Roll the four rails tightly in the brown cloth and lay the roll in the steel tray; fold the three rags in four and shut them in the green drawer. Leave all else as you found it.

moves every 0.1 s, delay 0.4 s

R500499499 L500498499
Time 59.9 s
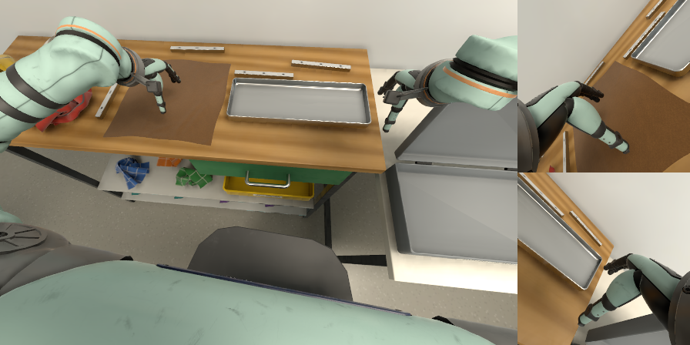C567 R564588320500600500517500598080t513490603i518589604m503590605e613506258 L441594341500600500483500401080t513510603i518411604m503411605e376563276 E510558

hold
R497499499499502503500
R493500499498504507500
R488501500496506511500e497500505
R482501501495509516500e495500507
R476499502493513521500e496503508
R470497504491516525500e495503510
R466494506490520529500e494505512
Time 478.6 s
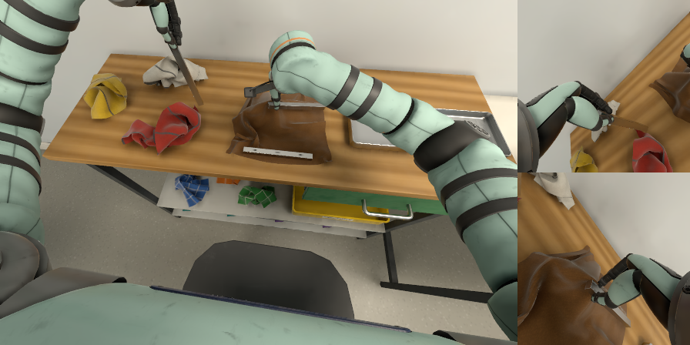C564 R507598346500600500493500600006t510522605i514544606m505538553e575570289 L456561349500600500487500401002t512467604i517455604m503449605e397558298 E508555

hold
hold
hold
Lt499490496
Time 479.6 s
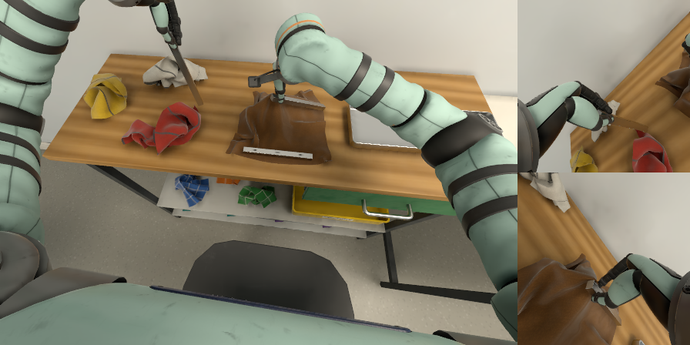C564 R509593346500600500493500600006t510522605i514544606m505538553e576568290 L456561349500600500487500401002t513467603i517455604m503449605e397558298 E508555

R496511498
R495513498
R495513498
R494513498
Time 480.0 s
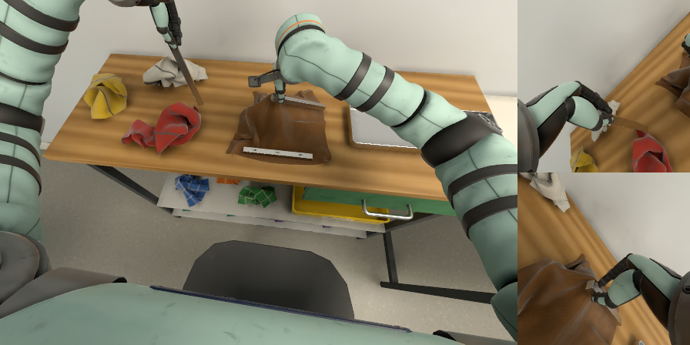C564 R509595346500600500493500600006t510522605i514544606m505538553e576568290 L456561349500600500487500401002t513467603i517455604m503449605e397558298 E508555

R494513498
R496513498
R498514498
R498515498
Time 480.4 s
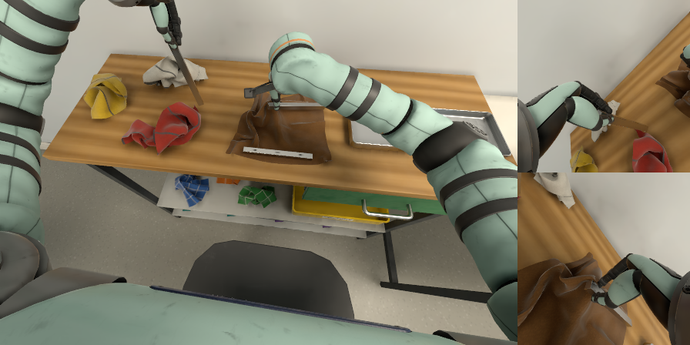C564 R507601346500600500494500600006t509522605i514544606m505538553e574571289 L456561349500600500487500401002t513467603i517455604m503449605e397558298 E508555

R498515498
R500508498t505519495i503485493m500499502
Rt504509498i500501499m500498506
R501500499t504503500i499511501m500499506
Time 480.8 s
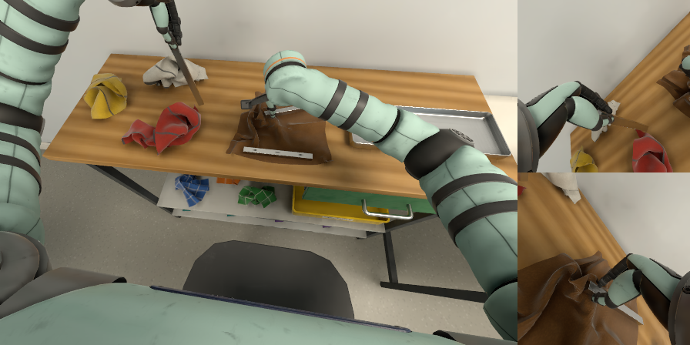C564 R504609346500600500493500600006t509523605i514544606m505538553e572576288 L456561349500600500487500401002t513467603i517455604m503449605e397558298 E508555

Rt504501500i499510499m500500505
Rt504501500i499509499
Rm500500502
Ri500502500m500500502
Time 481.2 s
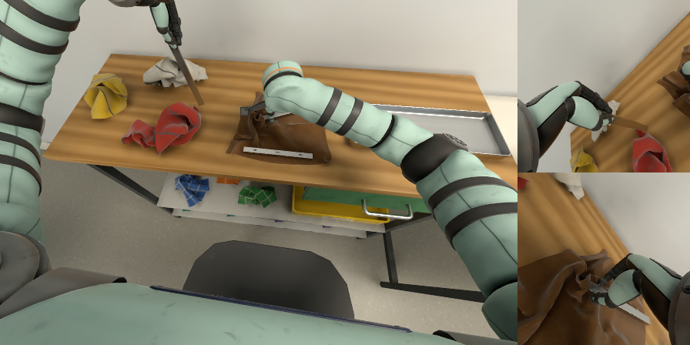C564 R504611346500600500493500600006t509523604i513546606m506536556e572577288 L456561349500600500487500401002t513467603i517455604m503449605e397558299 E508555

Rt500497500i500503500
Rm500500502
Rt500496500
Rt500495500i500504500
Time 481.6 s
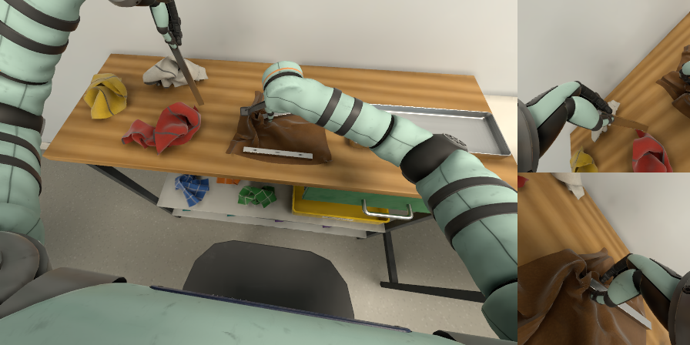C564 R504611346500600500493500600010t513524604i513556605m506537561e571577287 L456561349500600500487500401002t513467603i517455604m503449605e397558298 E508555

hold
hold
Rt500497500i500503500
R501499498t500497500i500504500
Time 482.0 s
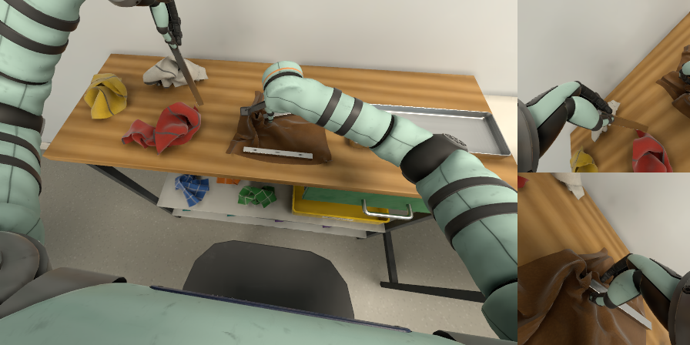C564 R504611346500600500493500600014t513521604i513558605m506537562e571577287 L456561349500600500487500401002t513467603i517455604m503449605e397558298 E508555

Rt500497500
hold
Rt500497500i500502500
Rt500496500i500503500
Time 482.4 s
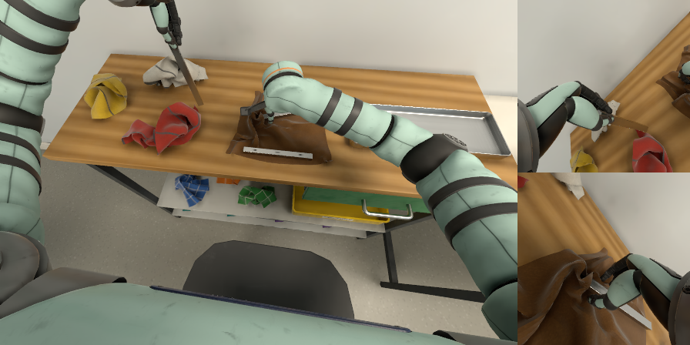C564 R504611346500600500493500600019t513517604i513562605m506537562e571577287 L456561349500600500487500401002t513467603i517455604m503449605e397558298 E508555

hold
hold
Rt500498500i500502500
Rt500496500i500504500
Rt500497500
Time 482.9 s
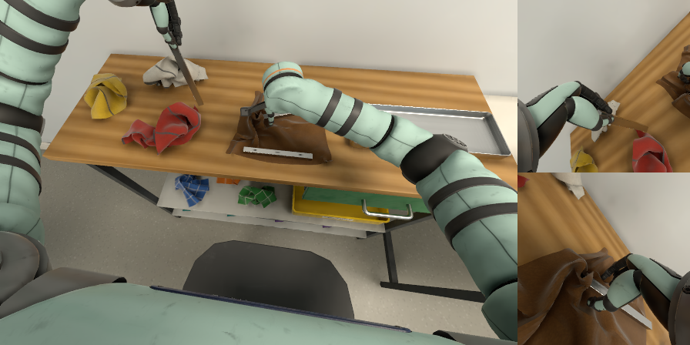C564 R504611346500600500493500600027t513512604i513566605m506537562e572577287 L456561349500600500487500401002t513467603i517455604m503449605e397558298 E508555

hold
Rt500498500i500502501
Rt500496500i500503501
R501499499i500503500
hold
R501497499t500501500i500499500
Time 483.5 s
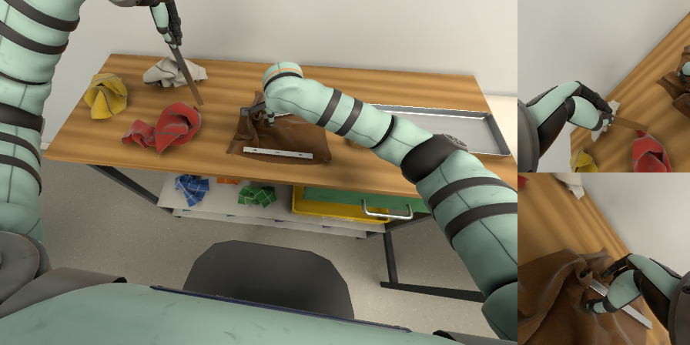C564 R504611346500600500493500600032t513509604i513570605m506537562e572577287 L456561349500600500487500401002t513467603i517455604m503449605e397558298 E508555

R501489498t500507500i500495500m500500499
R501482498t501513499i501489500m500500497
R500479499t501519498i501482498
R500480499t500497500i500502500m500500501
R501487498
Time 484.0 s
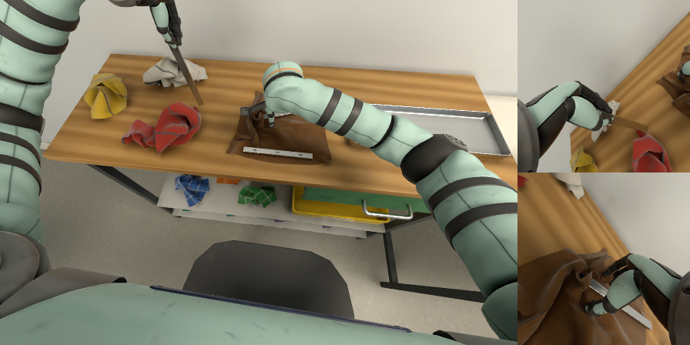C564 R504610346500600500493500600034t512507605i513572605m506537562e572576288 L456561349500600500487500401002t513467603i517455604m503449605e397558298 E508555

hold
R501498499
hold
R503498499t500502500i500497500
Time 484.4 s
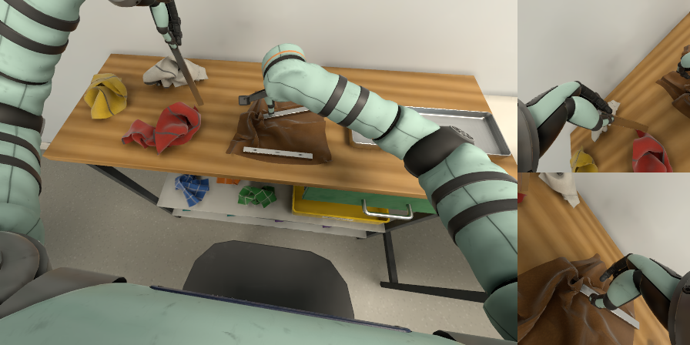C564 R504603346500600500493500600025t513513604i513566605m506536562e572573289 L456561349500600500487500401002t513467603i517455604m503449605e397558298 E508555

R510499500500498500500t500506500i500494500
R517501501500496500500t500503500i500498500
R521501502500495500500t500503500i500497500
R521501503500495500500t501509499i501491499m500500498
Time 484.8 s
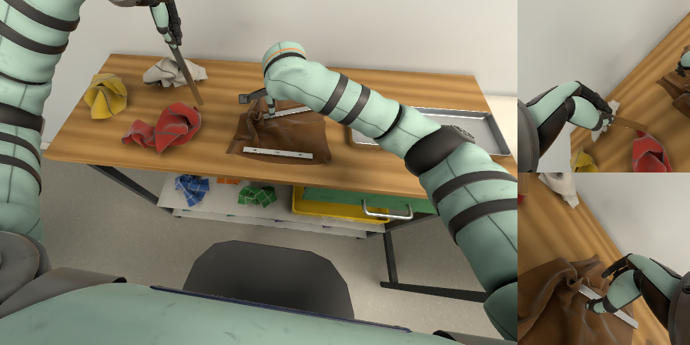C564 R504603346500600500493500600032t512509604i513570605m506537562e572573289 L456561349500600500487500401002t513467603i517455604m503449605e397558298 E508555

R521501503500495500500t500501500i500499500m499500500
R521501503500495500500t500506499i500494499m500500499
R520501503500496500500t499501500i499500500m500500501
R518502502500496501500t500503500i500496500
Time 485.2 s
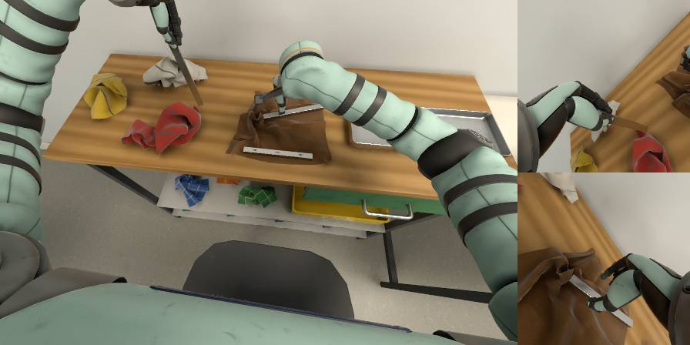C564 R511604347500600500487500599026t513513604i513566605m506537562e577574287 L456561349500600500487500401002t513467603i517455604m503449605e397558298 E508555

R511504500t501509499i501491499m500500499
R504506499t500501500i500499500m500500501
R501508499t500506499i500495499m500500499
R500508499t499498501i499502501m500500501
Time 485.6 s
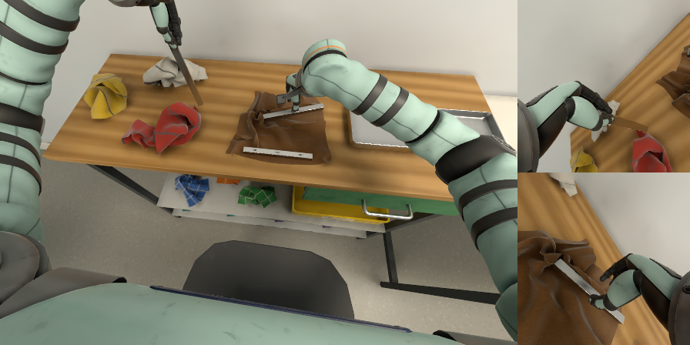C564 R520605349500600500481500598018t513518604i513560605m505537562e584574285 L456561349500600500487500401002t513467603i517455604m503449605e397558298 E508555

R500508499t500498501i500502501
R501506499
R501503498i500502500
Rt500499500
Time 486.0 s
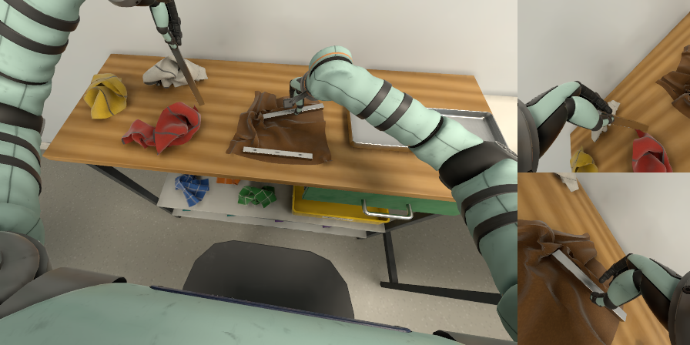C564 R522609349500600500479500598010t513523604i513555604m505537562e587576283 L456561349500600500487500401002t513467603i517455604m503449605e397558298 E508555

hold
hold
Rt500504500i500497500
Rt500505500i500495500
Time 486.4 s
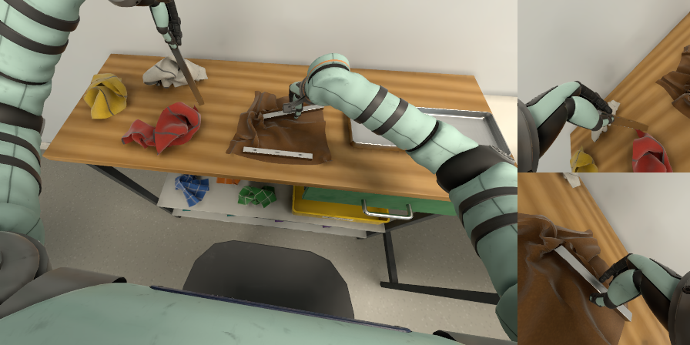C564 R522611349499600500479500598014t513521605i513558605m505537562e586577282 L456561349500600500487500401002t513467603i517455604m503449605e397558298 E508555

Rt500505500
Rt500505500i500495500
Rt500504500i500495500
Rt500504500i500495500
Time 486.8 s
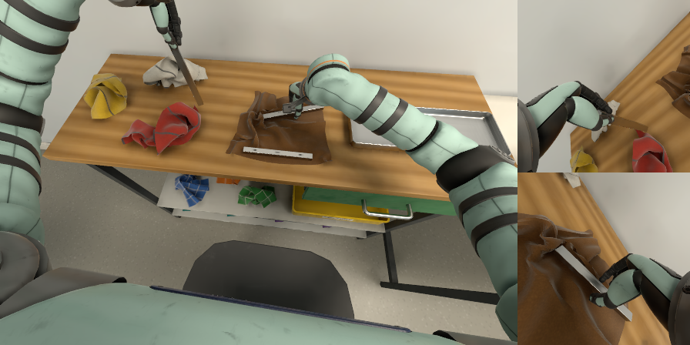C564 R522611349499600500479500598011t513523605i513557605m505537562e586577282 L456561349500600500487500401002t513467603i517455604m503449605e397558298 E508555

Rt500499500i501494500
Rt500508497i501491497
Rt502522492i504478491m500500498
Rt504534484i506469482m500500497
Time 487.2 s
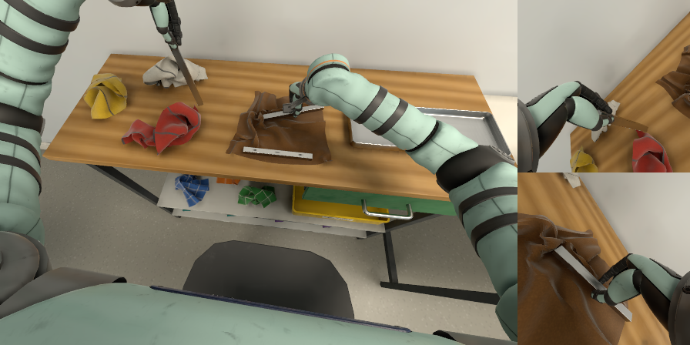C564 R522611349499600500479500598005t513526605i513552606m505537562e586577282 L456561349500600500487500401002t513467603i517455604m503449605e397558298 E508555

Rt505535482i507468481
Rm500500497
Rm500500497
hold
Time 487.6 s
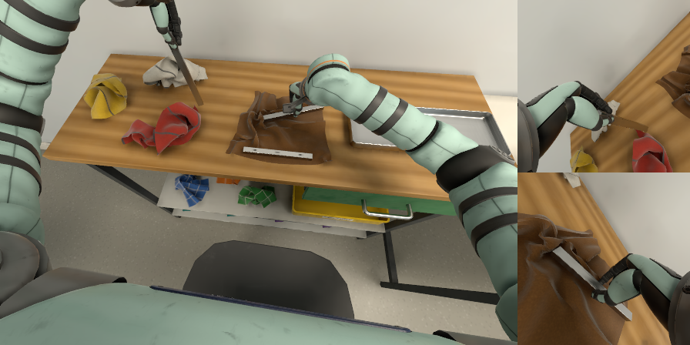C564 R522611349499600500479500598003t513527604i513549605m505537561e586577282 L456561349500600500487500401002t513467603i517455604m503449605e397558298 E508555

Rm500500497
R501497499
R501493499
R500489499t505534482m500500498
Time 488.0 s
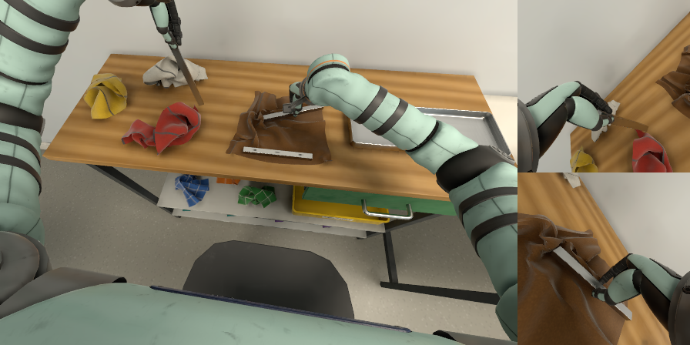C564 R522611349499600500479500598002t513528604i513549605m506537558e586577282 L456561349500600500487500401002t513467603i517455604m503449605e397558299 E508555

R500486499
R501485499
R501485498m500501498
R500487498
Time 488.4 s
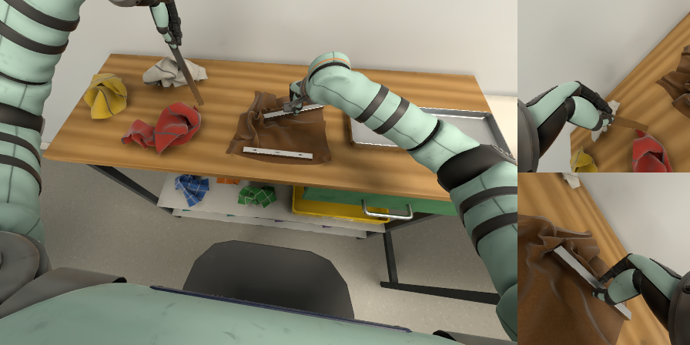C564 R522610349499600500479500598002t513529604i513549605m506537555e586576282 L456561349500600500487500401002t513467603i517455604m503449605e397558298 E508555

R500491499
hold
hold
R502497499
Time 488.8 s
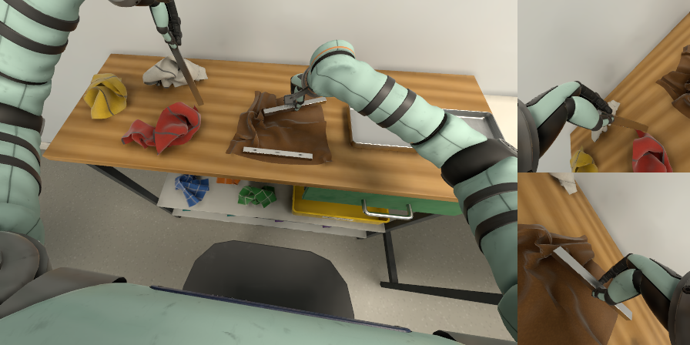C564 R522605349499600500479500598002t513529604i513549605m506538553e587574283 L456561349500600500487500401002t513467603i517455604m503449605e397558298 E508555

R507494503500502500500
R513491508500503500500
R517490510500504500500
R518490510501504500500
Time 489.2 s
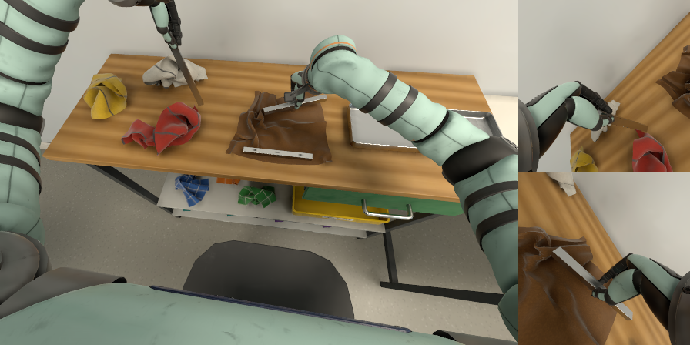C564 R522604349499600500479500598002t513529604i513549605m506538552e587573283 L456561349500600500487500401002t513467603i517455604m503449605e397558298 E508555

R517490509501504500500
R518491509500504500500
R522494509500505499500
R527497508500505499500
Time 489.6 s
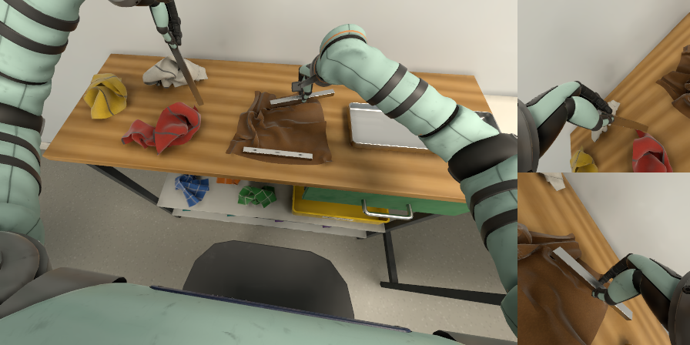C564 R528601353499600500484500599002t513529604i513549605m506538552e588572284 L456561349500600500487500401002t513467603i517455604m503449605e397558298 E508555

R529499507501505500500
R529500507501506500500
R529500507500506500500
R529500507500505500500
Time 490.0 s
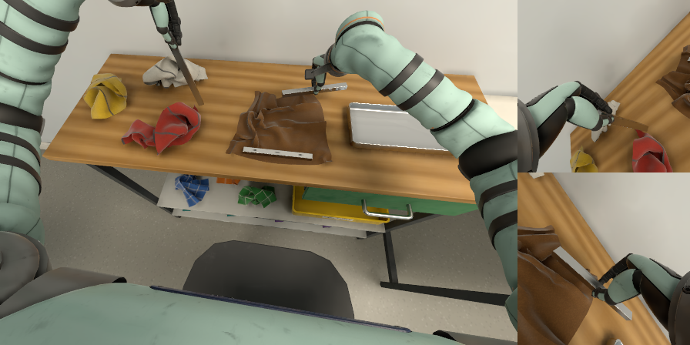C564 R536599358500600500491500600002t513529604i513549605m506538552e591569283 L456561349500600500487500401002t513467603i517455604m503449605e397558298 E508555

R528500507500505500500
R528500507500505500500
R529500508501506500500
R529500507501506500500
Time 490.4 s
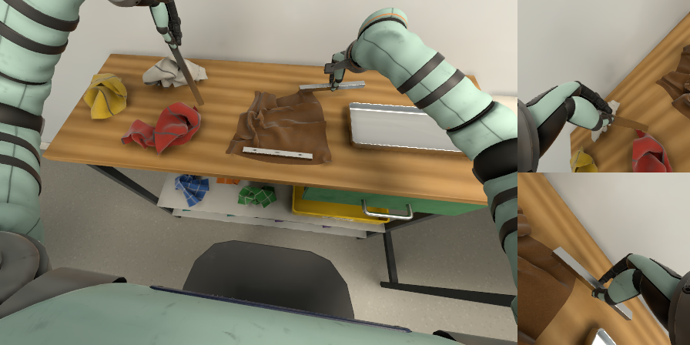C564 R549600362500600500499500600002t513529604i513549605m506538552e595569281 L456561349500600500487500401002t513467603i517455604m503449605e397558298 E508555

R529499507500505500500
R526500507500505499500
R515506503
R505513500
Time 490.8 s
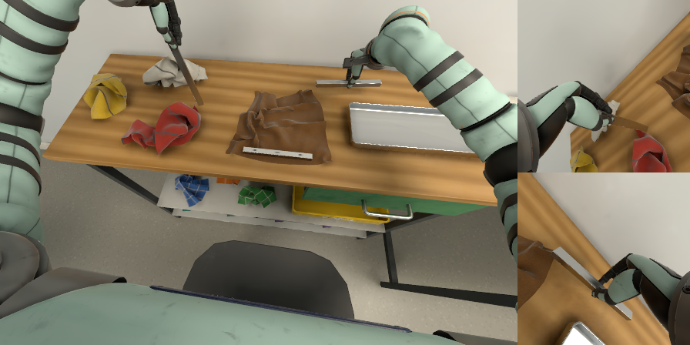C564 R562601366500600500507500600002t513529604i513549605m506538552e598568279 L456561349500600500487500401002t513467603i517455604m503449605e397558298 E508555

R500515499
R499514498
R500510498
R500504498
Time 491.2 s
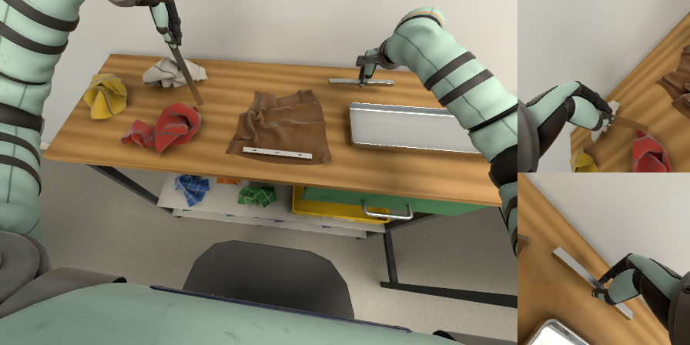C564 R571604368500600500513500599002t513529604i513549605m506538552e600568278 L455561349500600500487500401002t513467603i517455604m503449605e397558298 E508555

R500501498
R500502498t503527488i505474487
R500501499t501510497i502491497
Rt500499500i500501500
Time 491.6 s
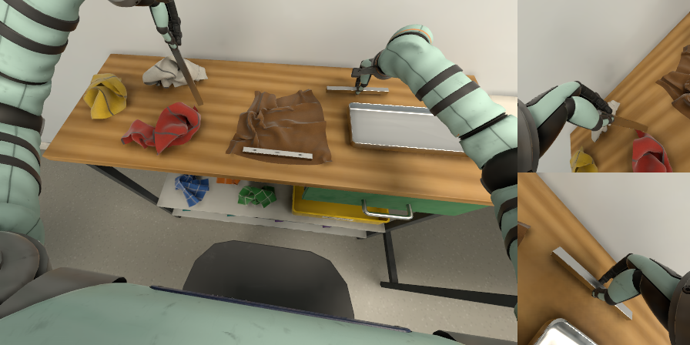C564 R571610368500600500513500599002t513529604i513549605m506538552e599571277 L455561349500600500487500401002t513467603i517455604m503449605e397558298 E508555

Rt500499500
Rt500498500i499501500
Rt500498500i499502500
Rt500496499i499504499m500500501
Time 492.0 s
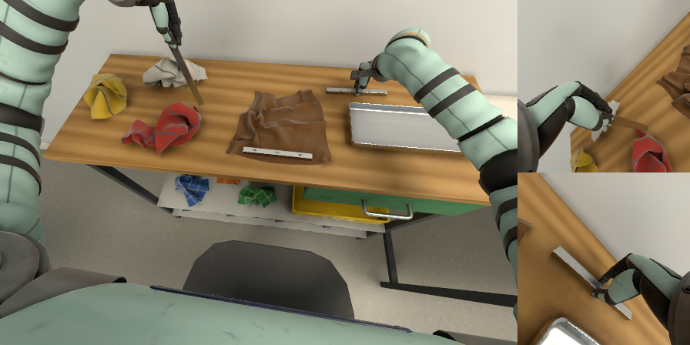C564 R571612368500600500513500599004t512528605i514550606m506538552e599572277 L456561349500600500487500401002t513467603i517455604m503449605e397558298 E508555

Rm500500502
Rt500499500i500502500m500499506
Rm500497505
R500498498500500501500t500497500i500504500m500499506
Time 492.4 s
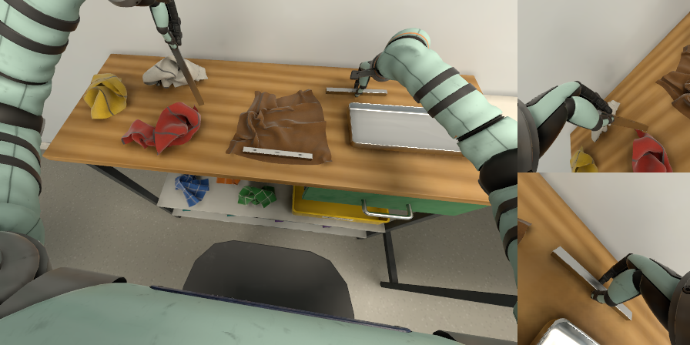C564 R571612369500600500513500599008t512525605i513553606m506538552e599572277 L456561349500600500487500401002t513467603i517455604m503449605e397558298 E508555

Rt500496500m500501503
Rm500501503
hold
hold
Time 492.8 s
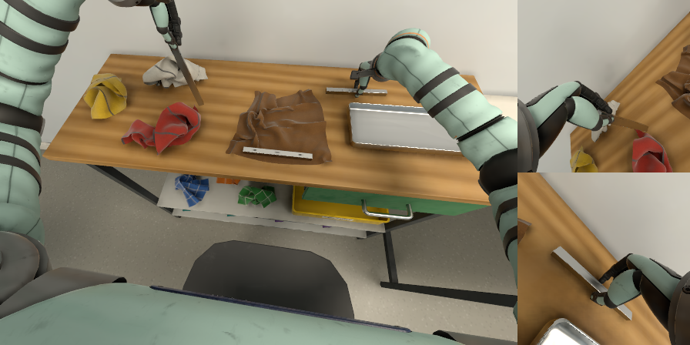C564 R571612368500600500513500599010t512523604i513556606m506536558e599572277 L456561349500600500487500401002t513467603i517455604m503449605e397558298 E508555

Rm499500501
hold
hold
R492498499500499500500t501499500i500501500m500500501
R483498500500498500500
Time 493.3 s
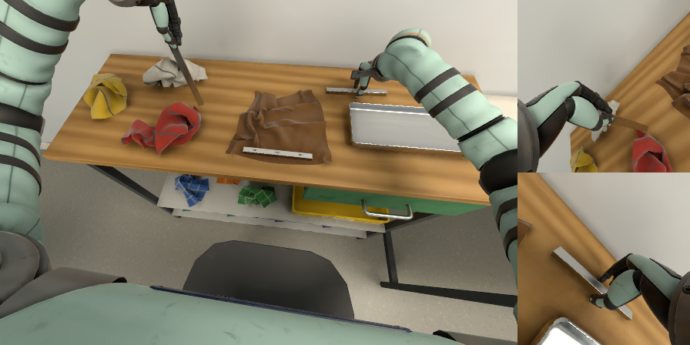C564 R571612368500600500513500599016t512519604i513559605m505537562e599572277 L456561349500600500487500401002t513467603i517455604m503449605e397558298 E508555

R480498500500498500500
R481498500500498500500
R483498500
R486498500
R487499500
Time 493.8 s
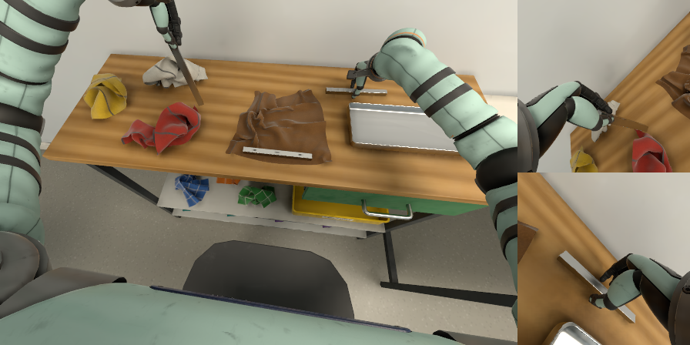C564 R567612369500600500511500599017t513519604i513560605m505536562e597572278 L455561349500600500487500401002t513467603i517455604m503449605e397558298 E508555

R488499499
R488499499t500505499i500496499m500500499
R488499500t500501500i500499500m500501500
R493498500t500506499i501495499m500500499
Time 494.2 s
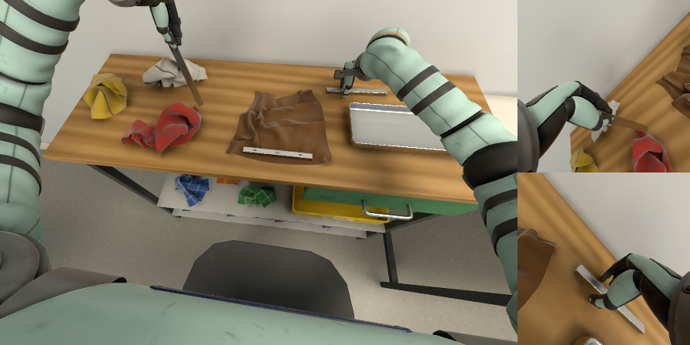C564 R560612369500600500509500600017t513518604i513560605m505536563e593573280 L456561349500600500487500401002t513467603i517455604m503449605e397558298 E508555

R498498499t500498501i500501501m500500501
R500499498
Rt500499501i500500501
Rt500506499i500495499m500500499
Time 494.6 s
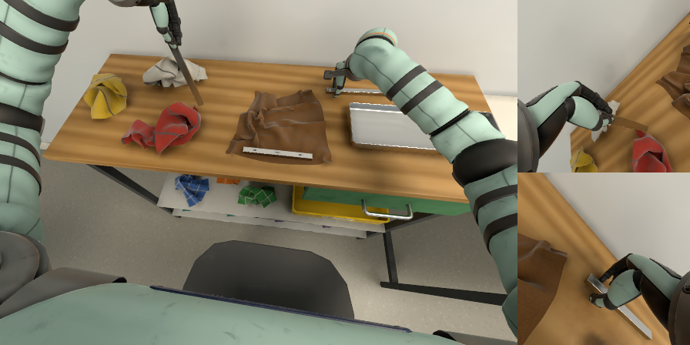C564 R554612370500600500509500600014t513521604i513558605m505537562e590573282 L456561349500600500487500401002t513467603i517455604m503449605e397558298 E508555

Rt501514497i501487497m500500497
Rt502523492i503478492
Rt503525489i504476489m500500497
Rt501516494i502486494m500500497
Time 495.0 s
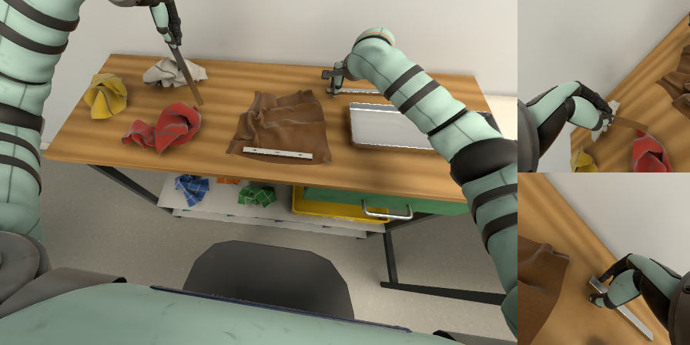C564 R553612370500600500509500600015t513520605i513558606m505536563e590573282 L456561349500600500487500401002t513467603i517455604m503449605e397558299 E508555

Rt500509498i501492498
Rt500506498i501494498m500500497
Rt500504499i500497499
Ri500496499m500500497
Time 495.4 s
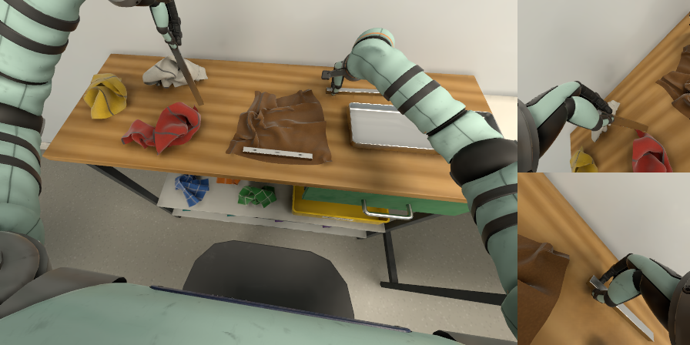C564 R553612370500600500509500600002t513529603i514550604m505537559e590573282 L456561349500600500487500401002t513467603i517455604m503449605e397558298 E508555

Rt501510497i501490497
Rt502515494i503485494m500501498
Rt502516494i503485494
Rt502517494i503484494m500501499
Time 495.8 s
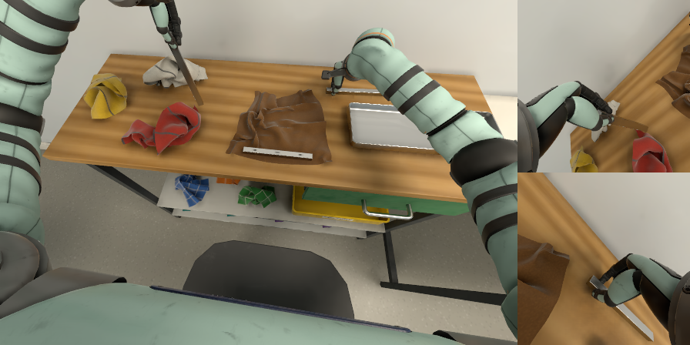C564 R553612370500600500509500600004t513528603i513552604m505537555e590573282 L456561349500600500487500401002t513467603i517455604m503449605e397558298 E508555

hold
Rm500500499
hold
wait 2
R499498499
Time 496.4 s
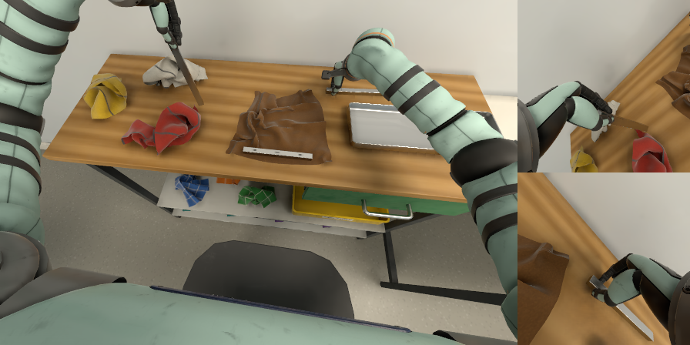C564 R553612370500600500509500600003t514529603i514551604m505538553e590573282 L456561349500600500487500401002t513467603i517455604m503449605e397558298 E508555

hold
hold
hold
R501492499e501494502
R502486498
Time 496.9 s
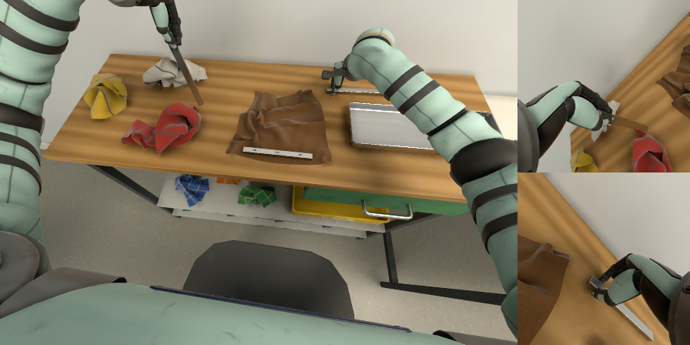C564 R553612370500600500509500600003t514529603i515551604m505538553e590573282 L456561349500600500487500401002t513467603i517455604m503449605e397558298 E508555

R503483498
R503483499
R503483499
R503483498
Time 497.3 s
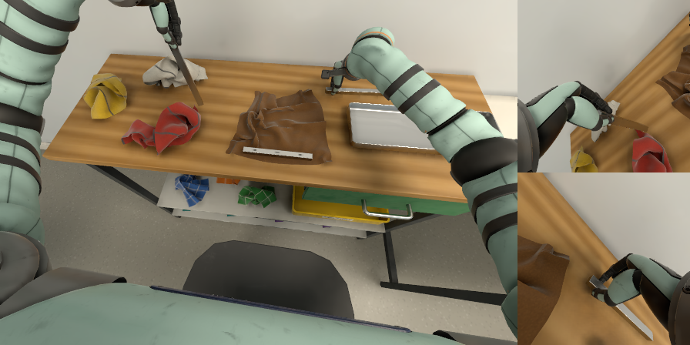C564 R553611370500600500509500600003t514529603i515551605m505538553e590572282 L456561349500600500487500401002t513467603i517455604m503449605e397558298 E508555

R505482498
R506482498
R507483498
R507483498
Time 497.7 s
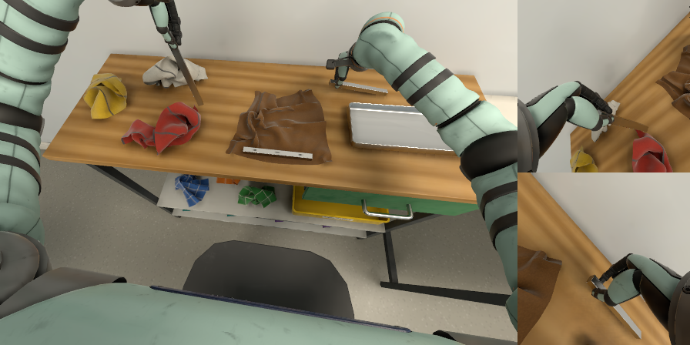C564 R555604370499600500509500600003t514529603i515551605m505538553e592569283 L456561349500600500487500401002t513467603i517455604m503449605e397558298 E508555

R507482498
R507482498
R508484498
R510486497501500502500
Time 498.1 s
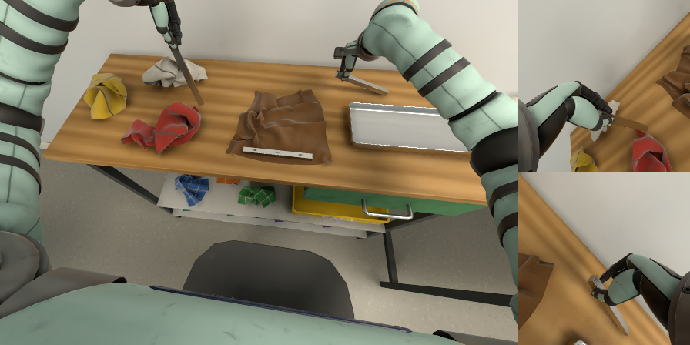C564 R557598370500600500509500600003t514529603i515551605m505538553e593566283 L456561349500600500487500401002t513467603i517455604m503449605e397558298 E508555

R511486497501500503500
R511486497500500503500
R511486498500500503500
R511486498500500502500
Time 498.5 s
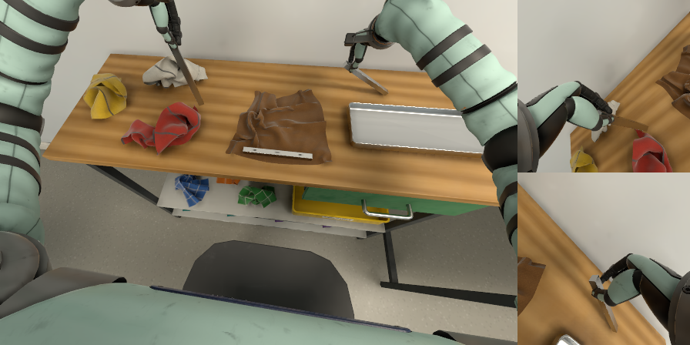C564 R560591369499600500509500600003t514529603i515551605m505538553e596563282 L456561349500600500487500401002t513467603i517455604m503449605e397558298 E508555

R512487498500500502500
R513488497500500503500
R513489497501500503500t503516494
R513489497501500503500
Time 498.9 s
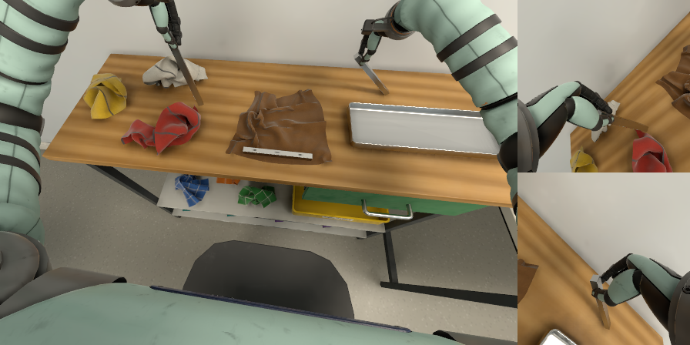C564 R565586369494600501509500600003t513529603i515551605m505538553e599561281 L455561349500600500487500401002t513467603i517455604m503449605e397558298 E508555

R513490497500500503500
R513490497500500503500
R514490498500500502500
R514492497500500502500
